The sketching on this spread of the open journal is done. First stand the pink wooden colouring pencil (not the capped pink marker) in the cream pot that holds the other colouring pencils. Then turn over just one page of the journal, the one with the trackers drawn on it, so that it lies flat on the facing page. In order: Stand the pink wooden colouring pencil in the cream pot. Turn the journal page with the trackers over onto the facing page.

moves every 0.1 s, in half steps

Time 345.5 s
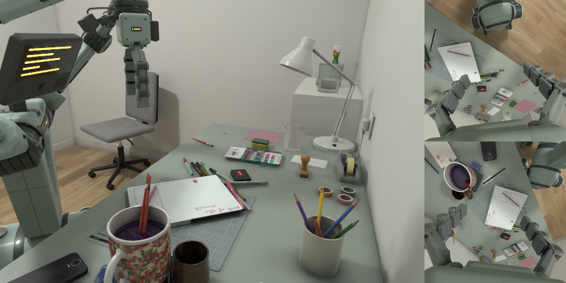C521 R462532395500600500461500592116e399508351 L441528479500600500461500592116e393506538

hold
R500494500 L500494500
R500480500e500482500 L500480500e500482500
R500464500e500464500 L500464500e500464500
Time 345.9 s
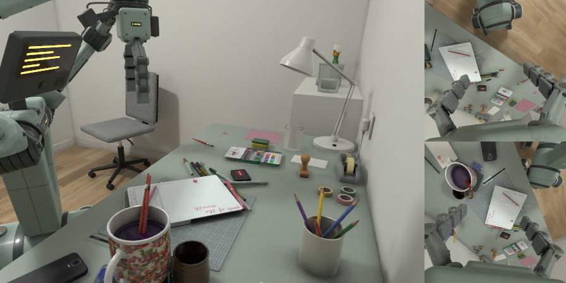C521 R462529395500600500461500592116e399507351 L441525479500600500461500592116e393505537

R500456500e500456500 L500456500e500456500
R500456500e498458501 L500456500e499458498
R500462500e500460500 L500462500e498460501
R500476500e499472496 L500476500e501470504
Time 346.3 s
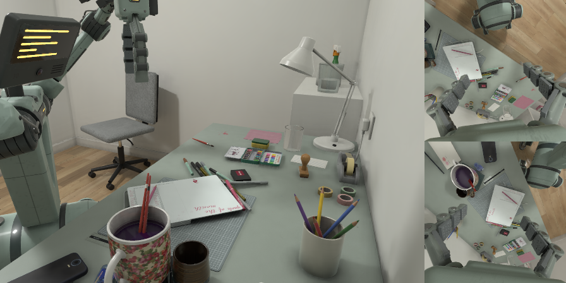C521 R462520395500600500461500592116e399497352 L441516479500600500461500592116e393495537

hold
hold
R500500500
hold
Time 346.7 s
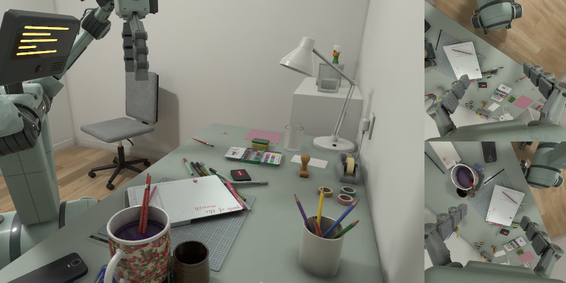C521 R462520395500600500461500592116e399496351 L441515479500600500461500592116e393494537

hold
R499508506498508501496
R498516514497520500484
R497530522494536499500
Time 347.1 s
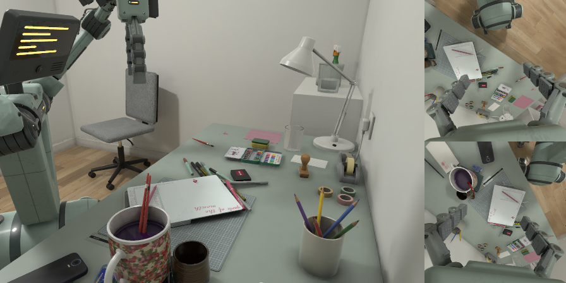C521 R462523397500600498472502596116e399495352 L441515479500600500461500592116e393494537

R496544531493550498468
R497562541490562497500e502490512
R495574545489570496460e525506503
R496586547489572493465e536510500
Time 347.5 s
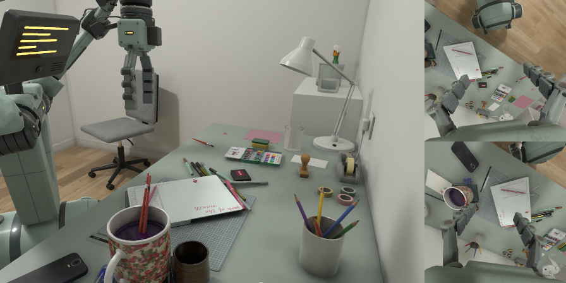C521 R461535405500600491514509599089e400493355 L441515479500600500461500592116e393494537

R495590548491574492463e539506507
R495596548490574490500e546506512
R496600549488574489477e561512516
R497604548490574487500e572520517
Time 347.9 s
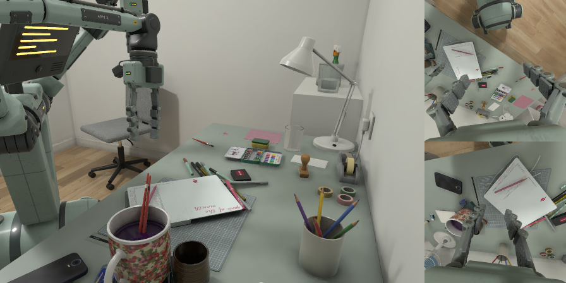C521 R460559417499598480571515569041e410494358 L441515479500600500461500592116e393493537

R496608547490572485481e580524523
R495610548492572483500e580520536
R496612549491572482496e578516550
R496602544492564483500e573518557
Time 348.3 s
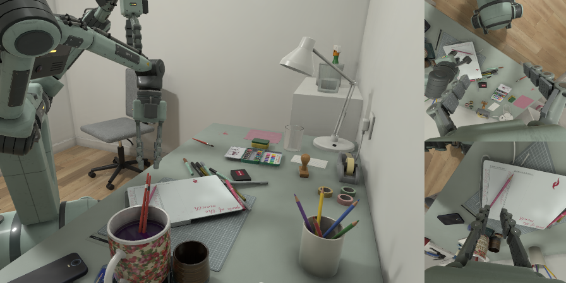C521 R458583427499596472597508522026e428497368 L441515479500600500461500592116e393493537

R496588537495554484500e562520553
R497562525497540487500e547522537
R498538517499524493500e534524517
R500518510500512497500e518516504
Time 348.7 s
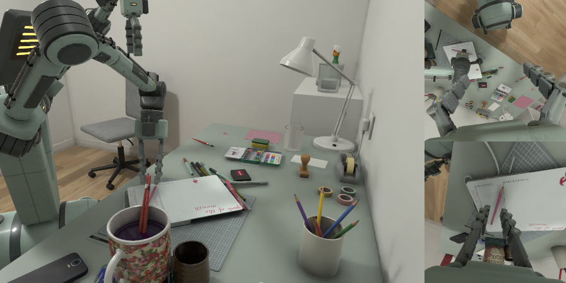C521 R458596432498595469600500495026e439501377 L441515479500600500461500592116e393493537

hold
hold
hold
R503510500
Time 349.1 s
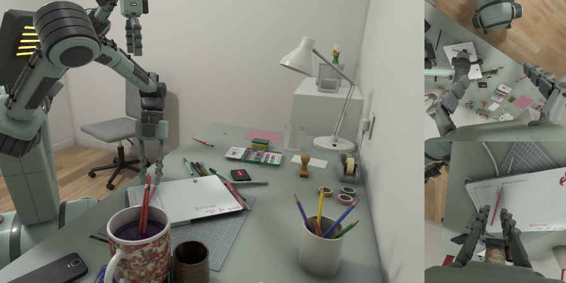C521 R458596433498595469600500495026e440502377 L441515479500600500461500592116e393494537

R504518502500500500497e501494514
R502528503e500486526
R504534505500502500496e502484532
R502530503e504488528
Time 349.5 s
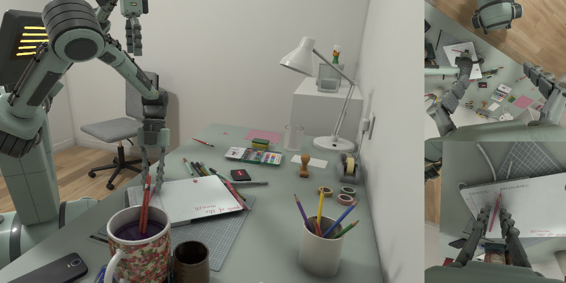C521 R459602433498595469600500494022e440500382 L441515479500600500461500592116e393494537

R502522503e502492519
R501512502502500499500
R501512502502500499490
R501512502500500500490 L503502500
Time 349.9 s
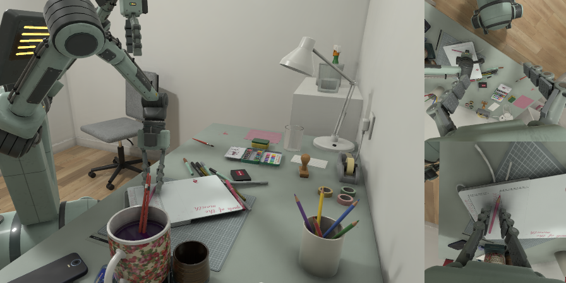C521 R459603433498595469600500494015e440498384 L440515479500600500461500592116e393494537

R500512500501500502490
R502510499503500500493
R502510499502500499494
R502510499500500500494
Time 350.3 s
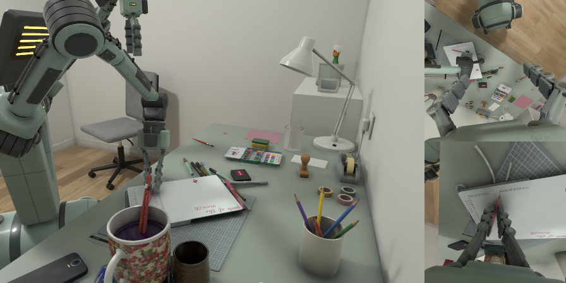C521 R459603434498595469600500494007e440498384 L440515479500600500461500592116e393494537

R502510499500500500495
hold
hold
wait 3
R502504499
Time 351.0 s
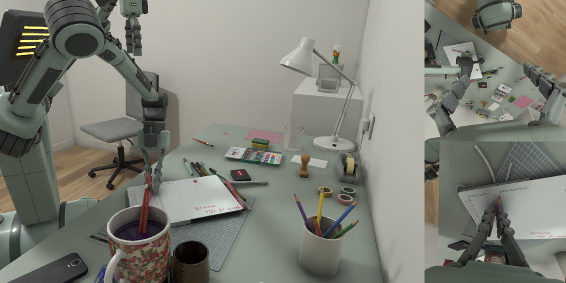C521 R459603434498595469600500494007e440498384 L440515479500600500461500592116e393494537

R502496499e503506490
R509478495502502499500e499514470
R520460489503504495500e494518451
R541446480508506488500e482518435
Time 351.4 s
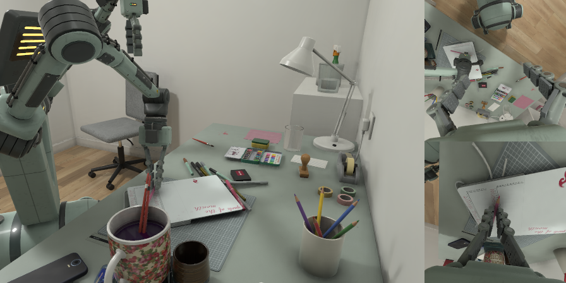C521 R461599432499596471600498492007e440501378 L441515479500600500461500592116e393494537

R559436471513510484500e470514430
R575432463516514482500
R586432457518518478500e457508440
R590434456520518477500
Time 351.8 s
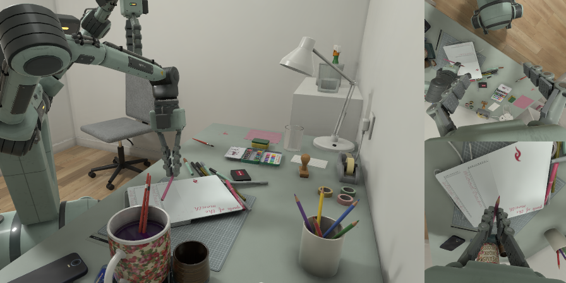C521 R477584425510598483597486481007e431504362 L441516479500600500461500592116e393493538

R593434457521518478500
R593438457522518480500
R592442455522516480500
R592444455522516480500
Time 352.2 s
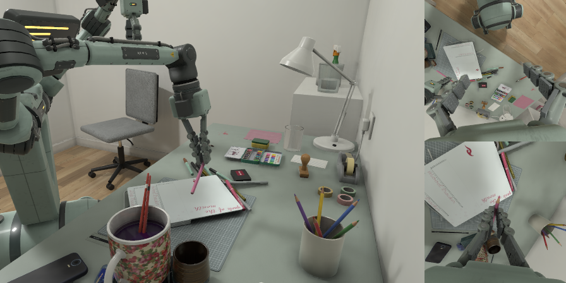C521 R497570415524597498591477465007e426510352 L441515479500600500461500592116e393493538

R593448457523518481500
R593450457525518480500
R593454457526518482500
R593456457526516482500e513530490
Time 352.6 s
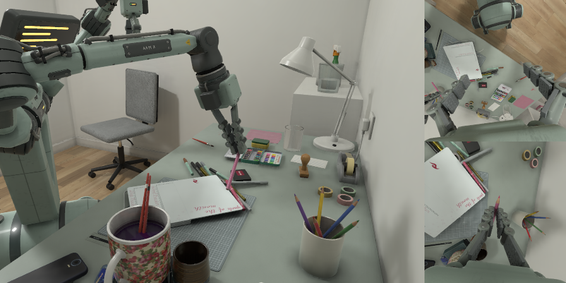C521 R518559405537592512581474448007e426515349 L441515479500600500461500592116e393493538

R593460457528516483500e518530494
R592464455529516485500e520522502
R593466457529514485500e523516510
R593470459530514486500
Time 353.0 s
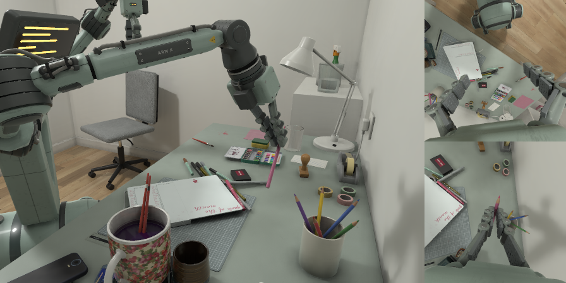C521 R538551395549583527572479434007e431520349 L441516479500600500461500592116e393494537

R593474459530514486500
R593478457531514488500
R592482458531512488500
R584486464530510489500
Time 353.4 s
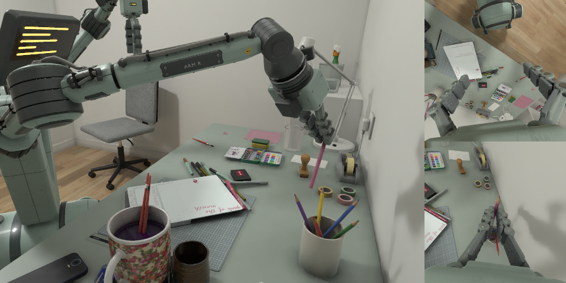C521 R558546385558571540564491424007e440523356 L441515479500600500461500592116e393494537

R572490468524510491500
R552494479518508494500
R534496491511504494500
R516498498505502496500
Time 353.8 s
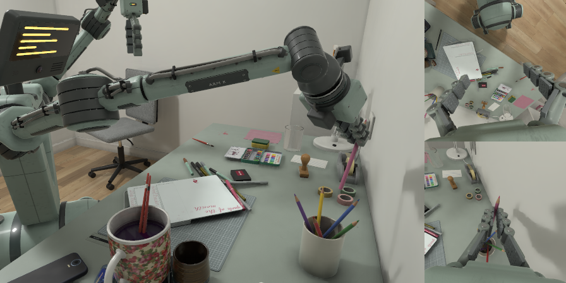C521 R569544379563562547560500420007e450528366 L441515479500600500461500592116e393494537

R506500501
hold
hold
R499510498
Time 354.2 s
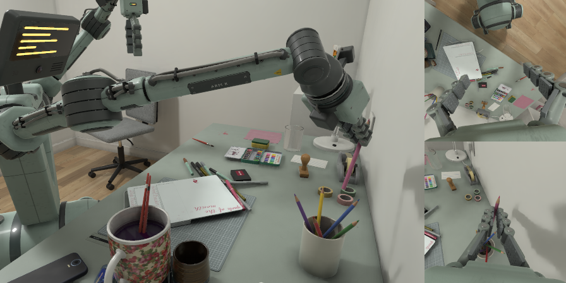C521 R570544379563562547559500420007e451528366 L441515479500600500461500592116e393494537

R495522497
R488540492
R483556488
R482564486
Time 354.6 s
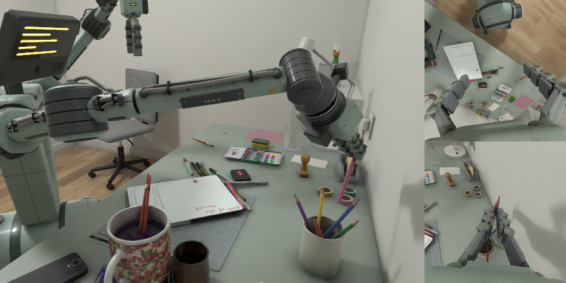C521 R568553377564562547559500419007e446531358 L441515479500600500461500592116e393494537

R482564486
R482562486
R482558486
R483552488
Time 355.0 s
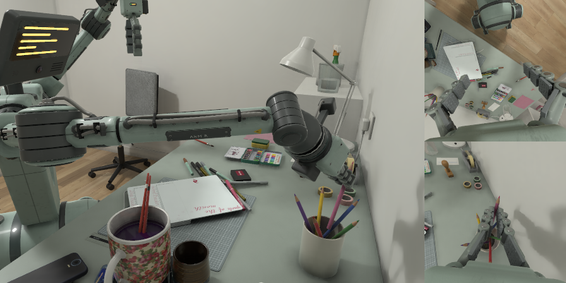C521 R564565375564561547559500419007e440537349 L441515479500600500461500592116e393494537

R487544490
R488538492
R489534493
R491534492
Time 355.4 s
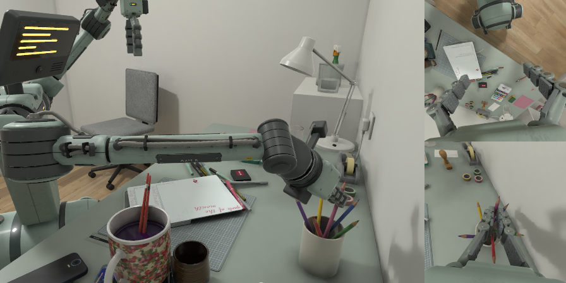C521 R561575373564561547559500420007e437541346 L441515479500600500461500592116e393494537

R491534492 L500502500500500500495
R489534493 L501506494497494500500
R491530495 L501514489496488498482e490490503
R493522495 L502528480493478498500e478482505
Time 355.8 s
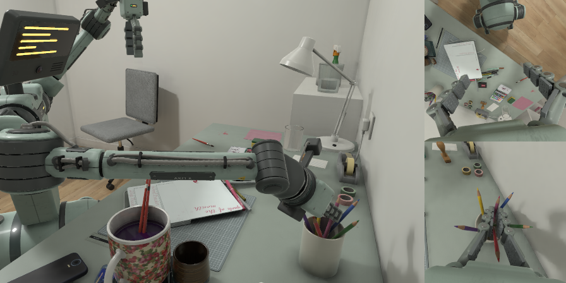C521 R559582371563562547559500420007e435544343 L441517478501600498457502590115e392493538

R495514497500500500512 L503540472489470499465e479486509
L505556465486462501500e491500515
L506570459483456501466e498508520
L506578457483454501500
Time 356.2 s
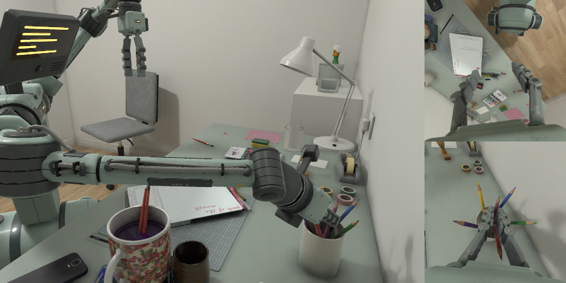C521 R559584371563562547559500420007e435544342 L442529470503599489433510574070e389492541

L505582458483454501474
L506588459481454502500
R500500500 L506586462481458505500e507512515
L503554475488474504500
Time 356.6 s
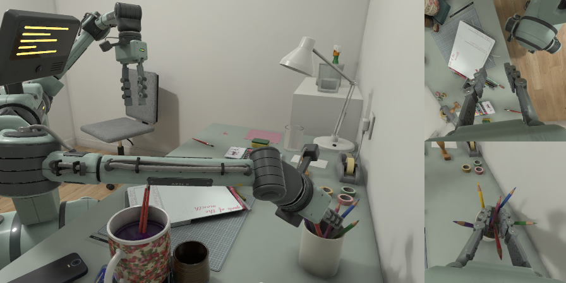C521 R559584371563562547559500420019e435544343 L443548461506597478412516545044e390495544

hold
L500500500499498498500
hold
hold
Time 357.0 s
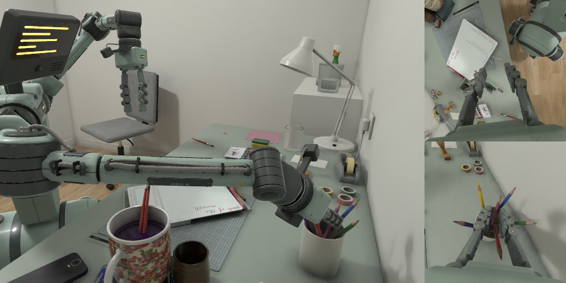C521 R559584371563562547559500420019e435544342 L443550460507597476410516541044e390495544

R498494497 L504542479492482503482
R493484495 L506586462483462508466
R490472490 L506606457480456511500e518514496
R484460490 L505606458479456509460
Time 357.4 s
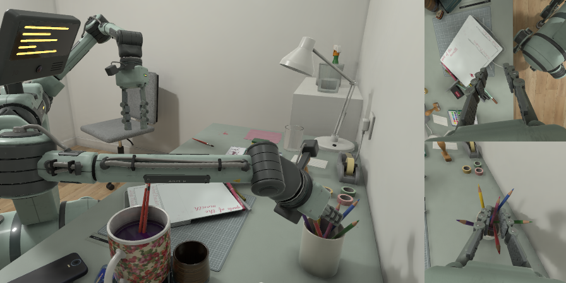C521 R557581369564562547559500419019e433544341 L444566454508595469403515519034e393497544

R482448486 L505606458480456511466
R480440485500500500505 L505608458479456512500
R479430483 L505604461480460513500
R476422483500500500521 L502594468483466511500e529514466
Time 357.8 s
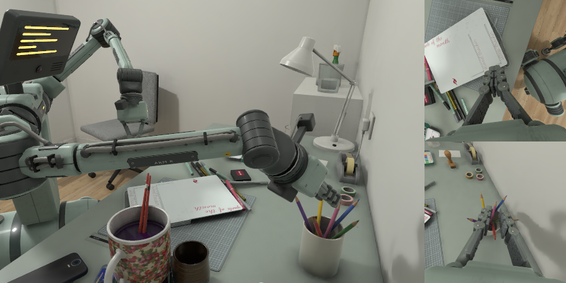C521 R553567366564561547559500419019e430542339 L446589444511590458401506485000e400501539

R471420480 L503576478488476507500e522508467
R464422475501500502540 L502558486491486505500e517508474
R463426473501498502533 L502540493494492502500e512508483
R466434473500498500529 L500526497e508506491
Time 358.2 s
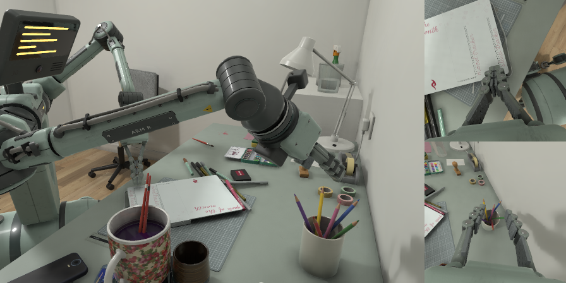C521 R545550361564561547559500419055e426540338 L446602441513587453404500472000e404504533

R474450480 L499514498
R483468488 L498510501
R493486495
R499498498
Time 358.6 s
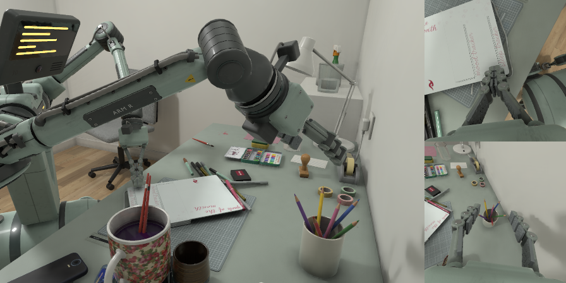C521 R541542358564561547560500420070e425539337 L446603441514587453404500472000e405504533

hold
hold
hold
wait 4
L494500512
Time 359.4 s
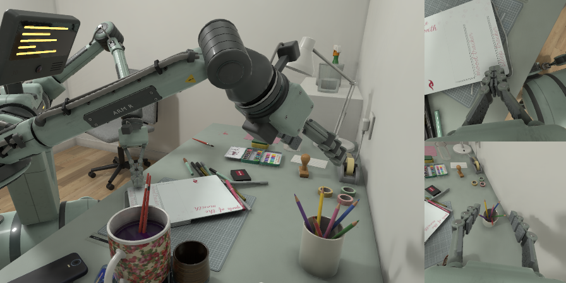C521 R541542358563561547560500420070e425539337 L446603441514587453404500472000e405504533

L490492526
R501500502 L487500536
L487512536
L490520526
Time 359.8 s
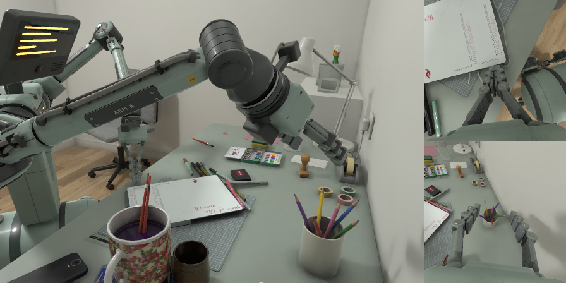C521 R541542358563561547560500420070e425539337 L443605448514587453404500472000e402503539

L494520518
L498512507
L500506497
L503502490
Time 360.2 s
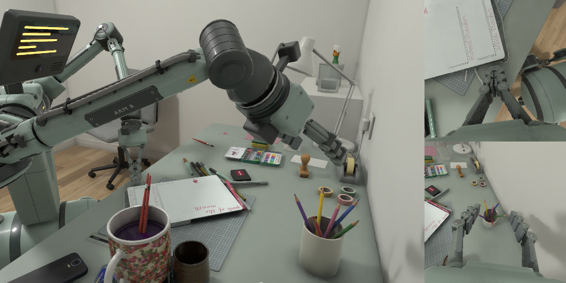C521 R541542358563561547560500420070e425539337 L443607449514587453404500472000e402504539

L506498488
L506496485
L506494485
L506494485
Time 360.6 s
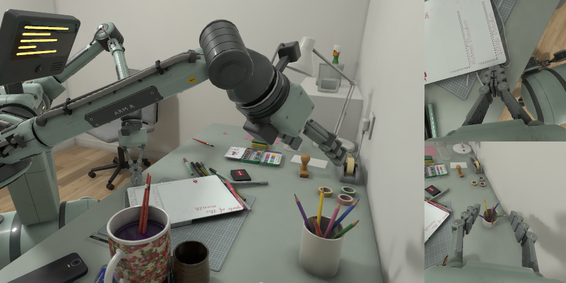C521 R541542358563561547560500420070e425539337 L444606446514587453404500472000e404504537

L506494485500498500500
L504494486500494500500
L504492486496490498500
L500494484487474490500
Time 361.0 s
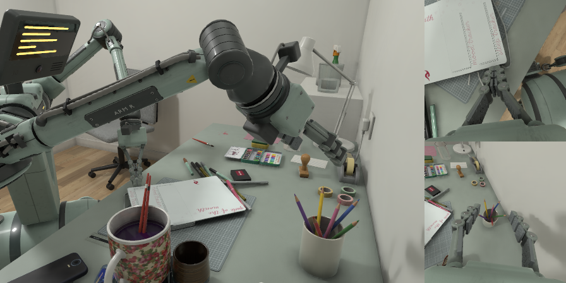C521 R541542358563561547560500420070e425539337 L445605443518586452406501465000e403502533

L495496484479460483500
L492494483474460480500
L498490488469472474500e440450354
R500500500 L507486492470484472500e476488422
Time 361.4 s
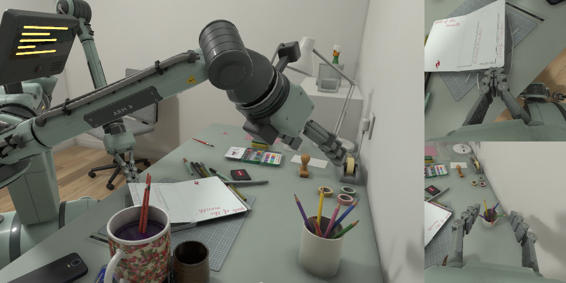C521 R541542358563561547560500420070e425539337 L444603440545569443418506442000e389485503

L509480493481492482500e495500478
L504482489491498492500e499500506
L502490493e501498507
Le501500502
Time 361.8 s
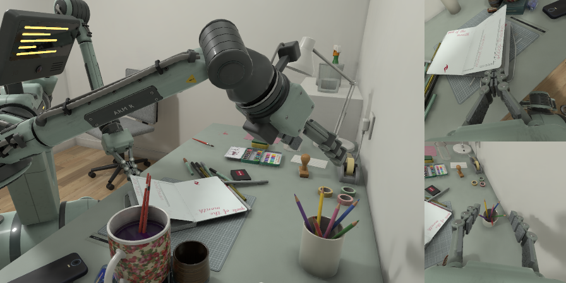C521 R541542358563561547560500420070e425539337 L445600438550563440420507440000e388485501

hold
hold
L504492499500504503500
L514480499498508504500e514506566
L527466502498512507500e522516608
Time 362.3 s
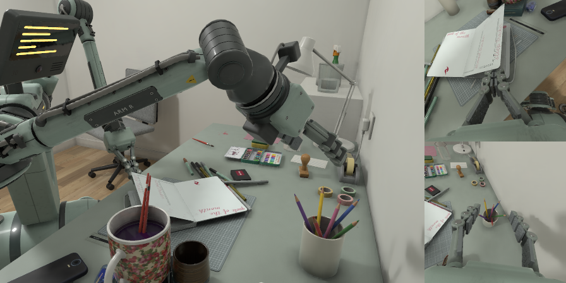C521 R541542358563561547560500420070e425539337 L447598438547563438418505443000e390486507

L537456504499514508500e529534636
L547452511498510507500
L555454518498506504500
L561464523498504501500
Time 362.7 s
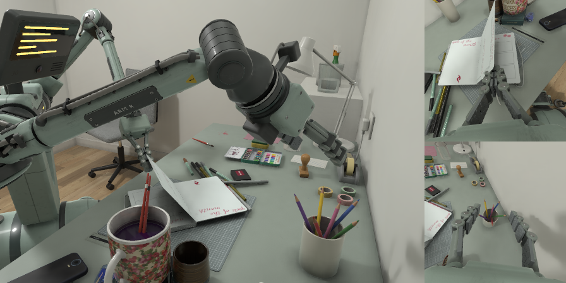C521 R541542358563561547560500420070e425539337 L455589440539565435414500449000e396495535

L563474524
L558486525
L553492522
L547498521
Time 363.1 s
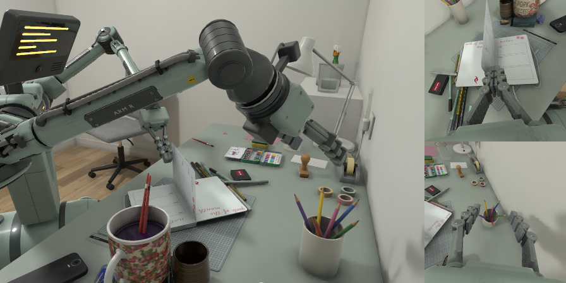C521 R541542358563561547560500420070e425539337 L470584446538565434413500450000e401509549

L540502522
L524496527
L507488535500500500514
L489476544500500500510
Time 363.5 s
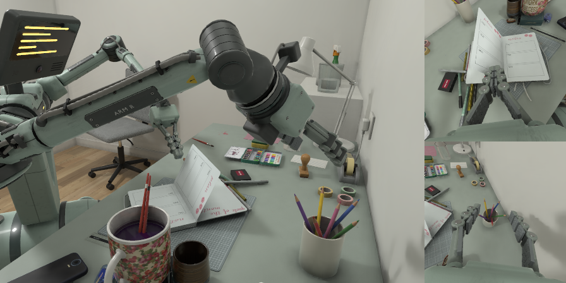C521 R541542358563561547560500420070e425539337 L475583452538564434413500450000e402515555

L477468551500500500536
L468454553
L461448554500500500540
L460448552500500500540
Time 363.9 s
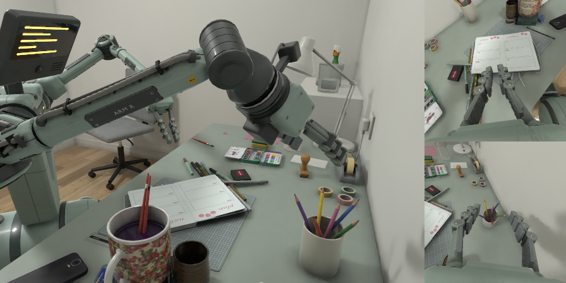C521 R541542358563561547560500420070e425539337 L469574464539564434414500450010e390514567

L463450547500500500540
L473462534501500502540e457492526
L482476522501500502540e473492514
L492490509500502500532e488498507
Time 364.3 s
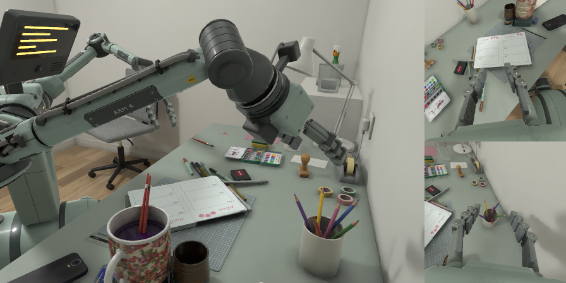C521 R541542358563561547560500420070e425539337 L463566471539564434414500449045e381513573

Le497502502
L500500500
hold
hold
